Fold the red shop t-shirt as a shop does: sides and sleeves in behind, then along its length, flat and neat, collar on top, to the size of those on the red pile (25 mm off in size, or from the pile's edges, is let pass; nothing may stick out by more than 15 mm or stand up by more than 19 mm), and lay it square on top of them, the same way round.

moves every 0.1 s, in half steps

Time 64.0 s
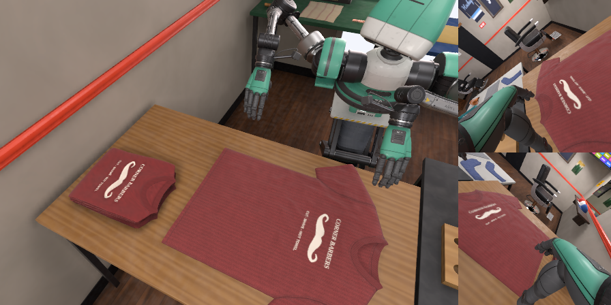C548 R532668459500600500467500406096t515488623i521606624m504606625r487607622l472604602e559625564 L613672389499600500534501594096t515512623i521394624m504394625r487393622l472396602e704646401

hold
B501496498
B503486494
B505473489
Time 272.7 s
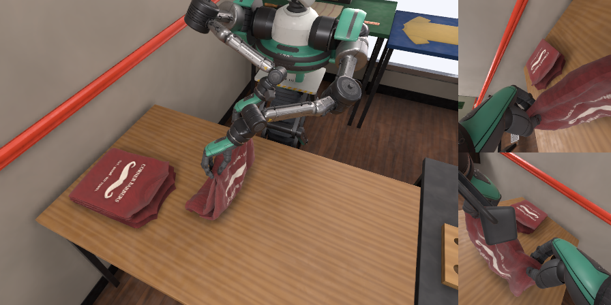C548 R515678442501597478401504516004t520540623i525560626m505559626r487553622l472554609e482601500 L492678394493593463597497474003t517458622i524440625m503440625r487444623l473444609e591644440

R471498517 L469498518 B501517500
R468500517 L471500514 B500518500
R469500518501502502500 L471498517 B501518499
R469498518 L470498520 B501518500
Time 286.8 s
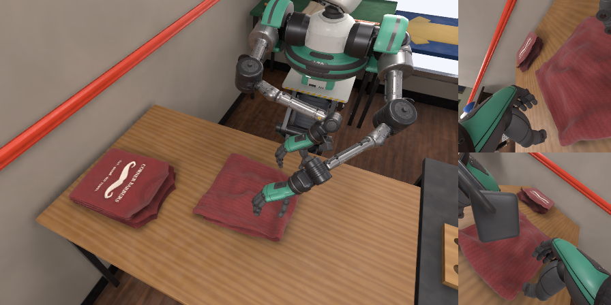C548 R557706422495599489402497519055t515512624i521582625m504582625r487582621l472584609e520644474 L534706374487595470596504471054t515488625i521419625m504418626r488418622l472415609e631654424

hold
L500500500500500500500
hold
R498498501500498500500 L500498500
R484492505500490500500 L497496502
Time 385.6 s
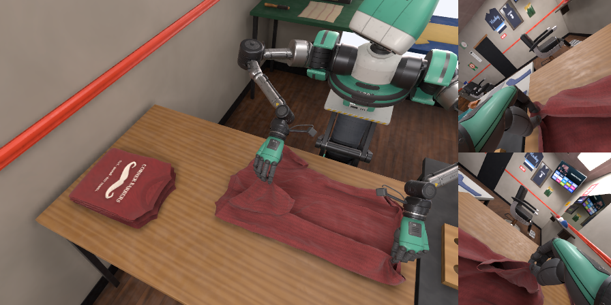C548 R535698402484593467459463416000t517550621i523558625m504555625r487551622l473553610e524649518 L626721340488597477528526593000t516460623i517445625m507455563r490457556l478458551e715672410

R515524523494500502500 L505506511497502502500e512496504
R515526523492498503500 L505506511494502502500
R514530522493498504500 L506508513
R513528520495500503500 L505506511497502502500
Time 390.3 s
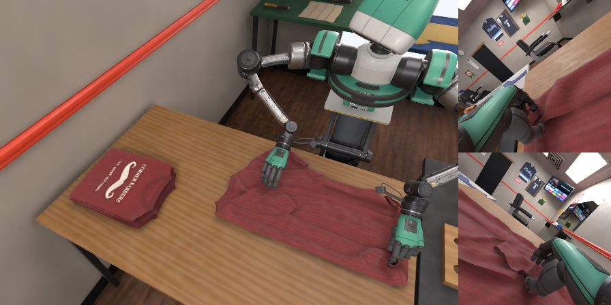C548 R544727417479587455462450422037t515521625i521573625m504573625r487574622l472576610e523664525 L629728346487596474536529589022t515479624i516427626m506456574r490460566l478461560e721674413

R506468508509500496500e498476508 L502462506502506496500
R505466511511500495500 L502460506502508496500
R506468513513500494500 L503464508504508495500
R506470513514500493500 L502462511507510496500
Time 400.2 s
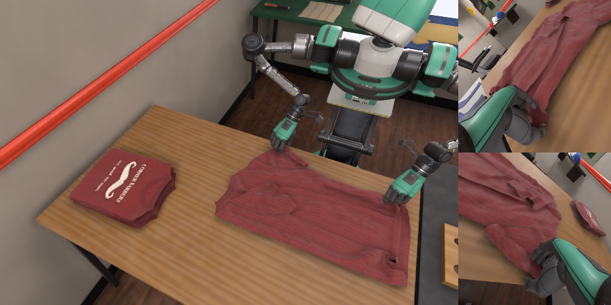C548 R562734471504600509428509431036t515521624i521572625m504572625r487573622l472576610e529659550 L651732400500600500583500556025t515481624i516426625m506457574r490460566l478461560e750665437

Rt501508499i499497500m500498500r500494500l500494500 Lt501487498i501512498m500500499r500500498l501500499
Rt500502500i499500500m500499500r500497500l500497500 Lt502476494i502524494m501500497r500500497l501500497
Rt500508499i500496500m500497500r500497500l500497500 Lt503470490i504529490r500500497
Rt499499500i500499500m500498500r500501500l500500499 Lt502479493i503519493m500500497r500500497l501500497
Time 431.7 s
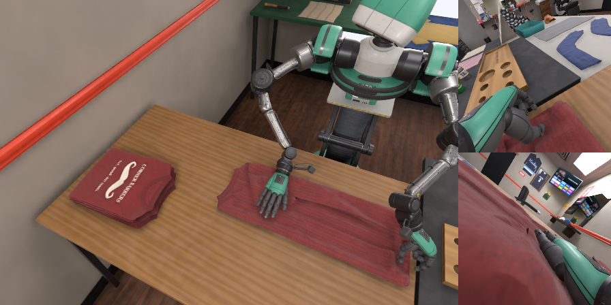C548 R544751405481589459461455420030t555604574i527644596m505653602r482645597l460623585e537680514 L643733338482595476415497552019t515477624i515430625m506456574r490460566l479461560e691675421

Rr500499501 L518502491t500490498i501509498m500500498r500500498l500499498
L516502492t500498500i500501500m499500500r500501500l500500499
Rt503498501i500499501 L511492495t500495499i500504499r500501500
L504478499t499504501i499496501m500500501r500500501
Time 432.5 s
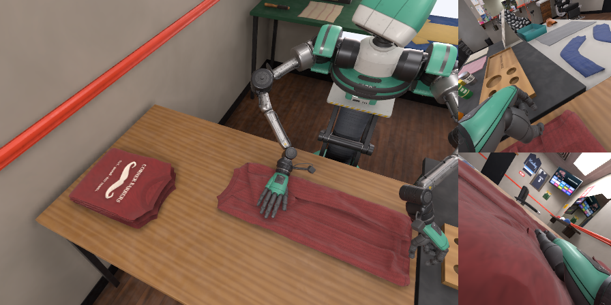C548 R545751405481589459461455420029t553604574i527643597m504654602r482645597l460623585e537680514 L647723340482595476415498552016t515475624i515431625m506456574r490460566l479461560e698671419

Rt498500501m500498501 L502460525502498496500
Rt498500501r501500500 L500458533506500494500
Rr500501499l500498503 L500458540507500493500
L500458548506498491500
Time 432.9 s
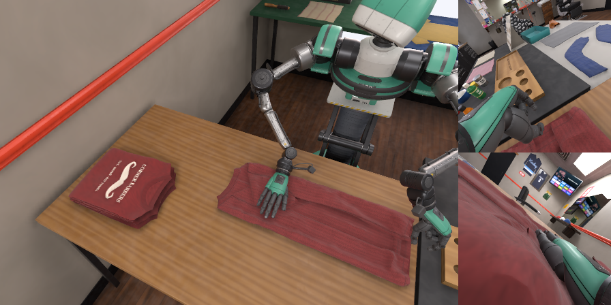C548 R545751405481589459461455420028t552605574i527643597m504653602r482646597l460623585e537680514 L648714348487597479414500551016t515475624i515431625m506456574r490460566l479461560e702668419

Rr500501498 L501464552508498490500
Rl501497503 L502468554509500492500e513482498
Rl501497502 L501474552510500493500
Ri500500501r500501498 L501476552508500494500
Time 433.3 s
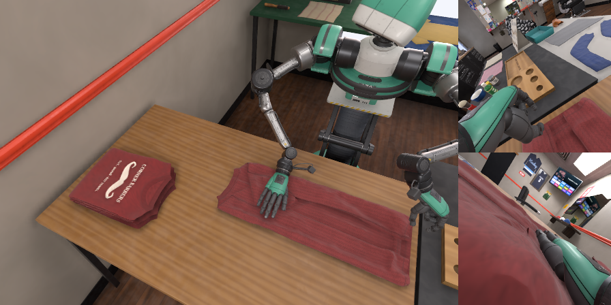C548 R545751404480589459461455420028t552605574i527643597m504653602r482645598l460622585e537680514 L649707360492598484414501551016t515475624i515431625m506456574r490460566l479461560e706665418

Rm500499502r500501498 L501480552508500494500e511484498
Rr500501497l500498502 L501480552508500494500e513470498
Ri499500500r500501497 L503484551510500493500e512468499
Ri500501499r500501496 L501486549511500495500e510466501
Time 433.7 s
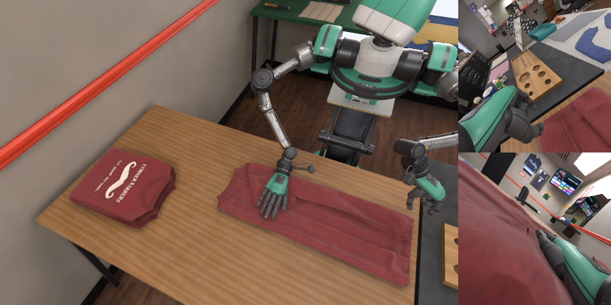C548 R545751405481589459461455420029t552605574i526644597m504653602r482645598l460622585e537680514 L650703372495599489414502551016t515475624i515431625m506456574r490460566l479461560e709660418

Rr500502495 L500490548509500496500e507462500
Rr500502494 L501490545508500497500e507464500
Rr500500501 L502494539508500497500e506468501
Ri500500499m501499502r500498503l501499503 L500496533508500497500e504472502
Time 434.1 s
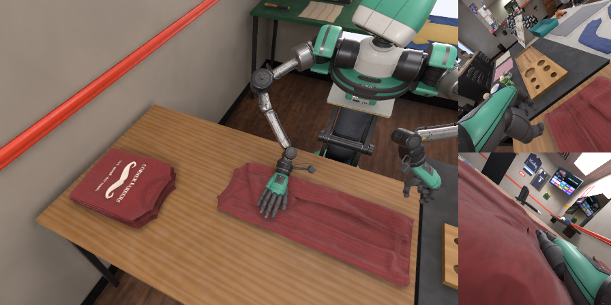C548 R545751405481589459461455420029t552605574i527645596m504654602r482647594l460623585e537680514 L650701381497600494414501551016t515475624i515431625m506456574r490460566l479461560e711653418

Rr500498504 L500498522e501482502
Rr500499502 Le498492501
Rm500500499l500499501
L498502497502500499500
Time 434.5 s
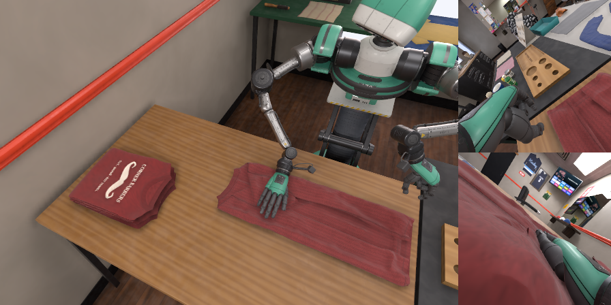C548 R545751405480589459461455420029t552605574i527644597m505653602r482646597l460623585e537680514 L651701383498600495414500551016t515475624i515431625m506456574r490460566l479461560e711651419

R499524503t499499502r500499501
hold
R497500499502500499500i500501497
R498496504506500498500t499500501i501502496l500499500
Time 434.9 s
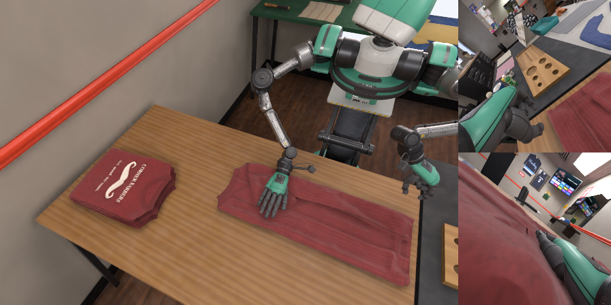C548 R545750405480589459461455420028t551604575i527643598m505652604r483645597l460622586e537680514 L651701383498600496414500551016t515475624i515431625m506456574r490460566l479461560e711651419

R498488504i501502496m500501497
R498472504i500501498m500502495l499500498
R497456502m500503495
R498446501502498499500t504500499i500501498m500502497l499502497
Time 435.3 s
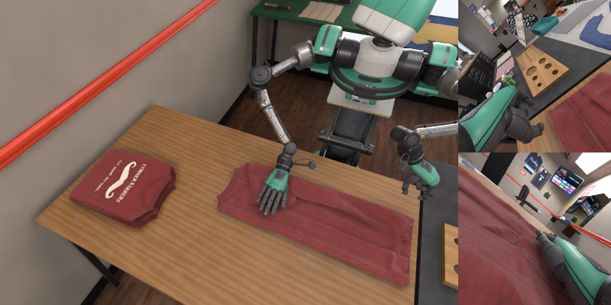C548 R544744405481590461461457419028t551605575i527642600m505654600r483645597l460622586e535676516 L650701383498600496414500551016t515475624i515431625m506456574r490460566l479461560e711651419

R499442498t505499499m500500501l500501499e488462508
R501442497504498499500
R504440492506494501500
R509438484507488503500
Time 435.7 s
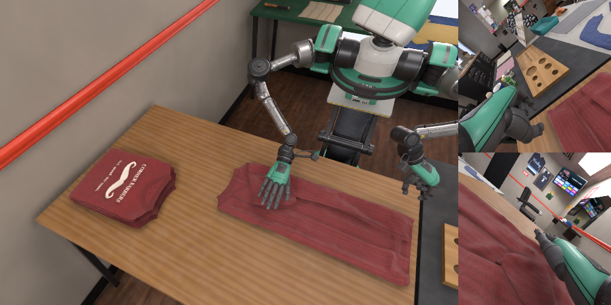C548 R545732404482591463464459416029t555604575i527641600m505654602r483645597l460622585e533669517 L650701383498600496414500551016t515475624i515431625m506456574r490460566l479461560e711651419

R512436475506482506500
R521438467508476509500
R525442462509472511500
R528444460509470511500e511450466
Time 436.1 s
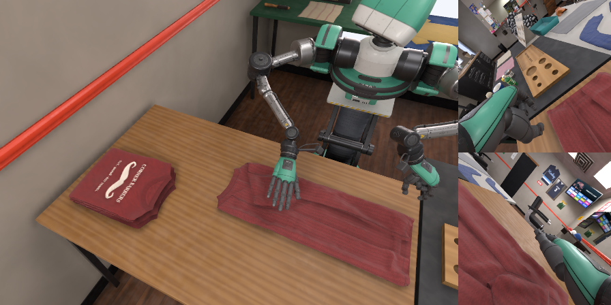C548 R549719397483592466482463409029t555604575i527641600m505653602r483645597l460622585e534661514 L650701383498600496414500551016t515475624i515431625m506456574r490460566l479461560e711651419

R528452460509470511500
R530458461507470510500
R532466465507470510500
R533468464507470510500
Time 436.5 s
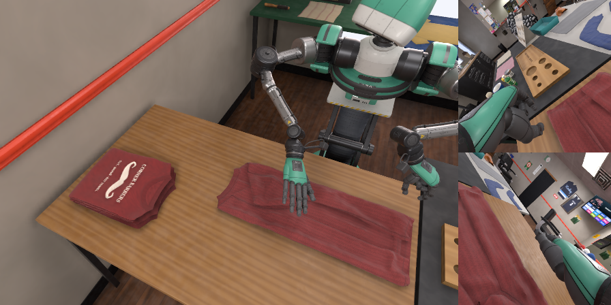C548 R556711390483593467505467406029t555604575i527641600m505653602r483645597l460622585e537652507 L650701383498600496414500551016t515475624i515431625m506456574r490460566l479461560e711651419

R536472464508470512500
R539476465505468511500
R539480465505470511500
R536484467505472511500e536470460
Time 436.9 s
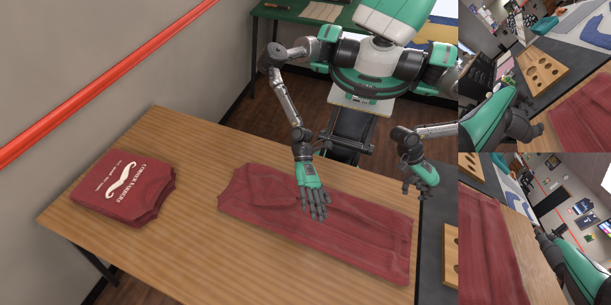C548 R564706382482593467529473408029t555604575i527641600m505653602r483645597l460622585e543644498 L650701383498600496414500551016t515475624i515431625m506456574r490460566l479461560e711651419

R533486471504474509500e532480465
R530490473503476508500
R521494481502484506500
R512498492
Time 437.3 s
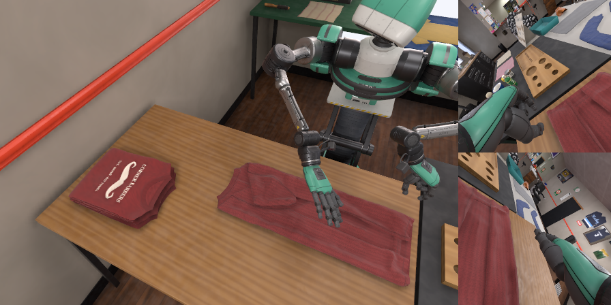C548 R569705377482593467543477413029t555604575i527641600m505653602r483645597l460622585e549642492 L650701383498600496414500551016t515475624i515431625m506456574r490460566l479461560e711651419

R502498499500498500500
hold
R498500501500500500500
hold
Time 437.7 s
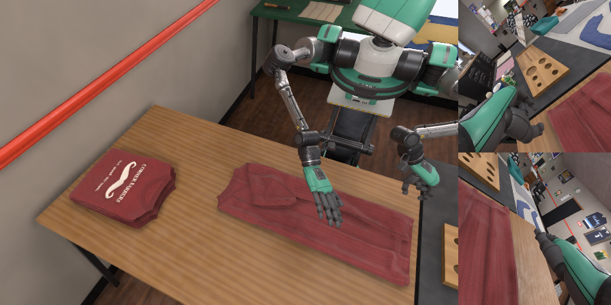C548 R569704377482593466543477413029t555604575i527641600m505653602r483645597l460622585e549643492 L650701383498600496414500551016t515475624i515431625m506456574r490460566l479461560e711651419

hold
Rt503498501i500501499
Rt519481511i498493507m500493506r500498502
Rt521453530i496480517m499483514r502489511l502498504
Rt499425543i495469521m499469519r503482515l506492510
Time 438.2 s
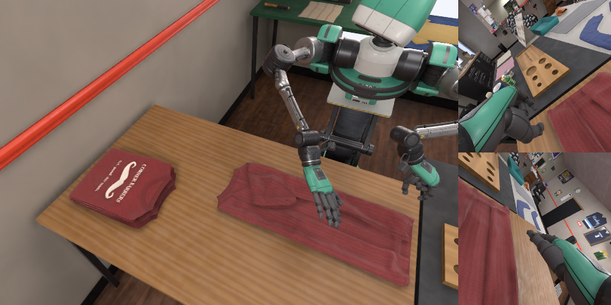C548 R569704377482593466543477413039t573585587i525633608m504645610r483641601l460622586e549643492 L650701383498600496414500551016t515475624i515431625m506456574r490460566l479461560e711651419

Rt456412538i497477514m500467514r504476517l508489512
Rt446431520i498484508m500473509r503476513l509488511
Rt460460503m500485503r502481508
Rt482482497r501489504l503494504
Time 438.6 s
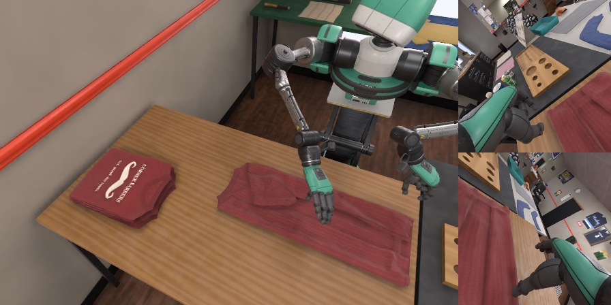C548 R569704377482593466543477413096t526495625i521607624m504609625r487611620l470607600e549643492 L650701383498600496414500551016t515475624i515431625m506456574r490460566l479461560e711651419

Rt492493498l502497502
Rt494497499m500499500l501500500 Lt500501501i500498501m500500501
Lt500509502i500490502m499499511r500501505l500500501
Lt500522502i502479502m498491532r499499524l501502514
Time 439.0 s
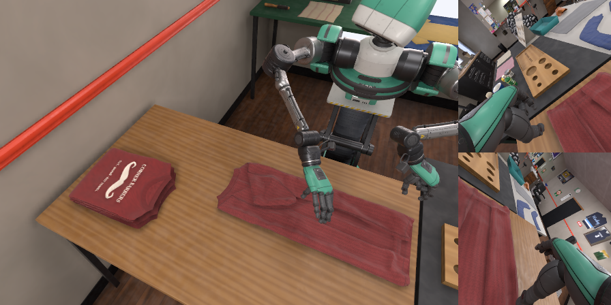C548 R569704377482593466543477413096t516487623i521606624m504607625r488607622l472603603e549643492 L650701383498600496414500551021t515477625i515427626m506457577r490460567l479461560e711651419

Lt500530499i503471499m498462546r497474549l499491537
Lt500527497i503478498m498441537r497443548l493459546
Lt500517497i504486497m500449517r499444528l492436526
Li503494498m500474502r500461505l492447503
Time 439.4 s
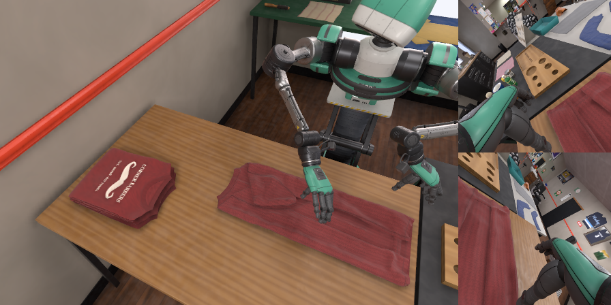C548 R569704377482593466543477413096t516487623i521606624m504607625r488607622l473603603e549643492 L650701383498600496414500551095t515510624i519398625m504402626r487412623l473422610e711651419

Lm500491499r500482498l499474492
Lr500491498l501492496
hold
hold
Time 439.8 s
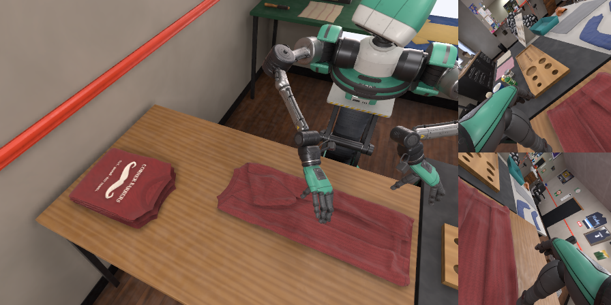C548 R569704377482593466543477413096t516487623i521606624m504607625r488607622l473603603e549643492 L650701383498600496414500551096t515512623i521398625m504394626r488394621l472397603e711651419

hold
R501500502 L498500501
R499500506 L498500504 B501500501
R495498511 L496500508 B503500503
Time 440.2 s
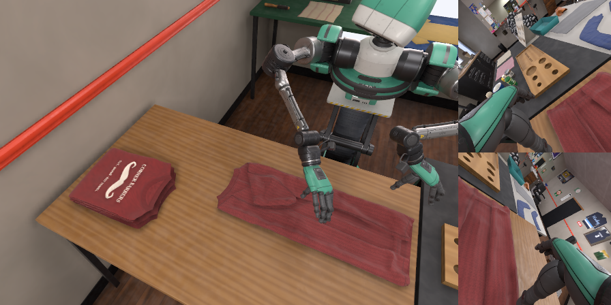C548 R569704377482593466543477413096t516487623i521606624m504607625r488607622l473603603e548643492 L650701383498600496414500551096t515512623i521398625m504394626r488393621l472396602e711651419

R492498517500502500500 L492498510500502500500 B505500506
R488500522500504500500 L489500512500504500500 B507500509
R487502528500504500500 L488500518500504500500 B509500511
R484500534500504500500e486478526 L486500522500504500500e493492500 B511500512
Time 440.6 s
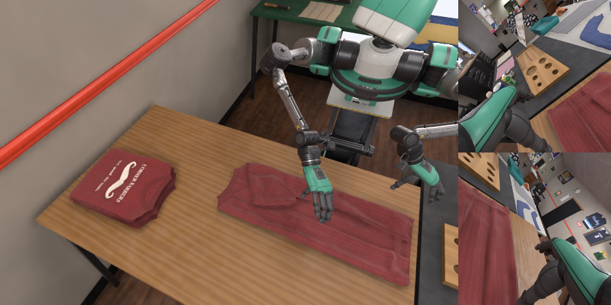C548 R569704377482592466544476413096t516487623i521606624m504607625r488607622l473603603e545641491 L650702384498600496414500551096t515512623i521398625m504394626r488393621l472396602e711651417

R483500540500506500500 L484498523500506500500e493490500 B512500514
R481498544500506500500 L482498527500506500500e490490499 B514501515
R479500548502506499500 L481500529500506500500e487492499 B515501517
R477500549503508501500 L478500529500508500500e490492499 B516500518
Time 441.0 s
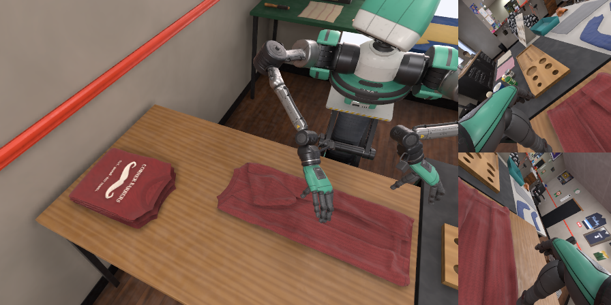C548 R569704377483592466543476413096t516487623i521606624m504607625r488607622l473603603e540637488 L650701383498600495414501551096t515512623i521398625m504394626r488393621l472396602e711649414

R477502552501508502500 L478500529500508500500e487494499 B516500519
R476500554500508500500 L476498533500508500500e487496499 B516500519
R476500554500508500500 L477500534500508500500e487494499 B516501519
R478496553500508500500 L479500533503508501500e487494499 B516500519
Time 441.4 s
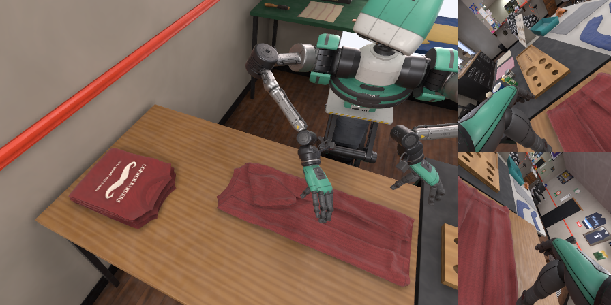C548 R569704377482592466543476413096t516487623i521606624m504607625r488607622l473603603e533638486 L650701383498600495414501551096t515512623i521398625m504394626r488393621l472396602e712648411

R477500552502506499500 L479500530503506501500e484492498 B516501519
R477500549502506499500 L478498529500506500500e484494498 B516500518
R478500546501506502500 L480498528500506500500e487494499 B515500517
R483498543501506502500 L482498527500506500500e487494499 B514500516
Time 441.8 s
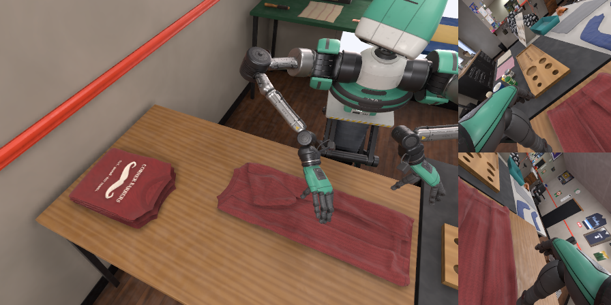C548 R569704377482592466544476413096t516487623i521606624m504607625r488607622l473603603e527640484 L651701383498600496414500550096t515512623i521398625m504393626r488393621l472396602e712646408

R483500540500506500500 L483498525500506500500e487494499 B512501514
R486500533500506500500 L488500522500506500500e487496499 B510500512
R489498527 L489500517 B508500510
R491498523500502500500 L490500514500502500500 B507500508
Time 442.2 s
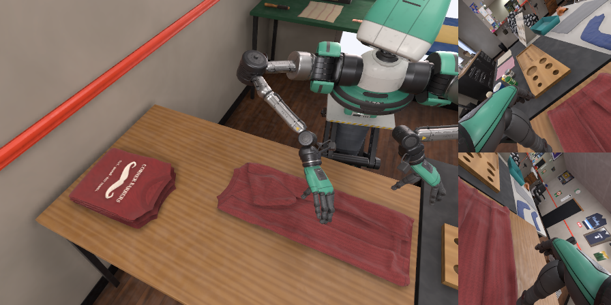C548 R570704376482592466544476413096t516487623i521606624m504607625r488607622l473603603e523642482 L651701383498600496414500550096t515512623i521398625m504393626r488393621l472396602e712646405

R492498517 L493498512500502500500 B505500505
R497500509502502499500 B503500503
hold
hold
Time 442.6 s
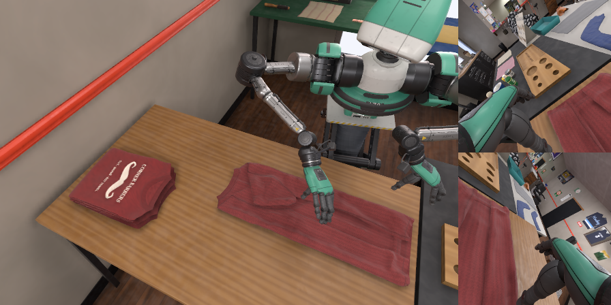C548 R570704376483593466543477413096t516487623i521606624m504607625r488607622l473603603e522643481 L651701383498600496414500550096t515512623i521398625m504393626r488393621l472396602e713646405

L500500500
hold
hold
hold
hold
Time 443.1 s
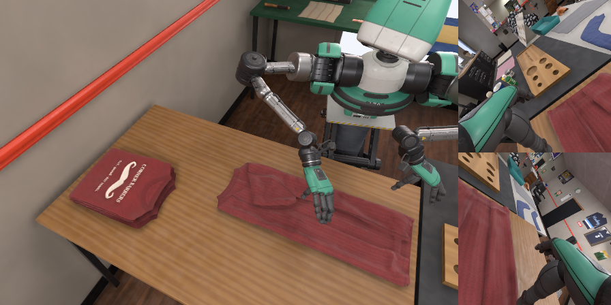C548 R570704376483593466543477413096t516487623i521606624m504607625r488607622l473603603e522643481 L651702383498600496414500550096t515512623i521398625m504393626r488393621l472396602e712646405

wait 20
R502500499t500501500m500499500l499499501 Lt500497501i500498500m500501500r500501500
R512500490501496502500t499506501i500494501m500493500r500494500l500494503e503502486 L500502500497498502500t500489502i500504500m500506500r500507500l500504502
R523498480501490504500t499511501i500489501m500488500r500488500l500490505e508504473 L502506499495498503500t500484501i500510500m500512500r500512500l500509504e504490502
R532498472501486504500t500515501i500487500m500487500r500488500 L504508499493498504500i500512500m500511500r500513500e505484504
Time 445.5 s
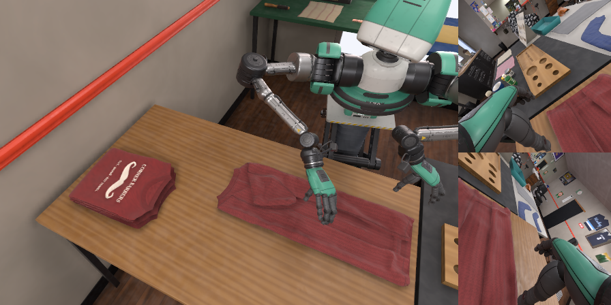C548 R572704374482592466547478414091t515494624i521599625m504599625r488600622l472597606e523643478 L651702383497600494413500550085t515502625i520403626m504400626r488401621l472401605e713645405

R536500467501486504500t500514500i500488500m500488500r500489500l500492503 L504510499492498506500t500491500i501511500m500511500r500513500l500504502e505486504
R539498465502486506500t500513500i500488500m500488500r500488500l500490502 L504510499490496507500t500490500i500511500m500512500r500513500l500506503e505488504
R541500464502484506500t500513500i500487500m500488500r500488500l500488501 L504512499489496505500t500486500i500511500m500512500r500512500l500511503e504492502
R544500461500482507500t500513500i500488500m500488500r500488500l500489500 L503510498489496505500i500511500m500512500r500512500l501515502e504492502
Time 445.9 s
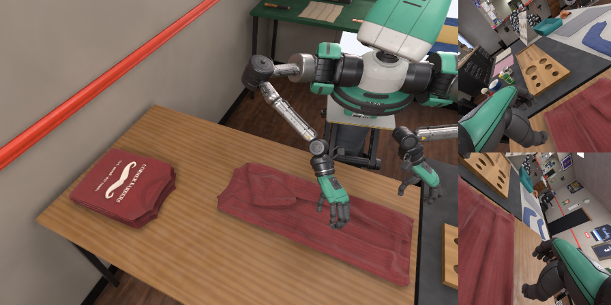C548 R580704367482592466556481420057t515511624i521582625m504583625r488584622l472583610e528639468 L652704382493599487412500547056t515488625i521418626m504415626r488418621l472410609e714642405

R546502460500482507500t500511500i500489500m500488500r500488500l500491499 L503512498490496507500t500490500i500511500m500512500r500511500l500513500e502490503
R549502458502482506500t500503500i500498500m500499500r500493500l500497500 L503514498492496506500t500498500i500505500m500505500r500505500l500510500
R551500457502482506500t501514497i500492498m500497499r500495500l500497500 L506514498492498506500t500498500i500504500m500506500r500503500l500505500
R552500459502484506500t500501500i500498500m500497500 L506516498492498506500m500501500l500503500
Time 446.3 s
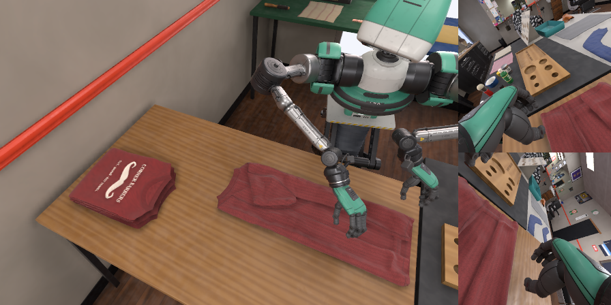C548 R590705358482592464567485428037t515522624i521573625m504576625r488573622l472575609e537636457 L652707382490597480411500545039t515480625i521428626m504426626r488427621l472425609e715642406

R552500459500484507500t500505499i500496500m500497500 L506516498493498504500t501491498i500506499m500503499
R555502459500484507500t501515496i500491498m500494499 L505518497497498502500t500498500i500501500m500501500
R555504459502484506500t500500501i501500500m500499500 L505516497498498501500i500499500m500501500
R553502460502486506500t500493502i500504501 L504516495
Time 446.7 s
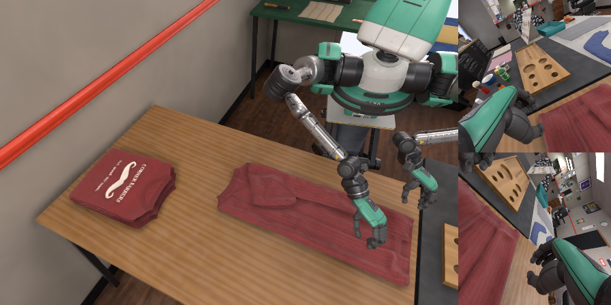C548 R601705349482591463576490436019t516534622i521565624m504570624r488572622l472574609e547637447 L653711381488597477410500544033t515477624i521430625m504428625r488428621l472426609e716644406

R552504463501486504500 L505516497
R552504466501488504500 L505518497
R552506466501488504500 L505518497
R550512467501490504500 L505516497
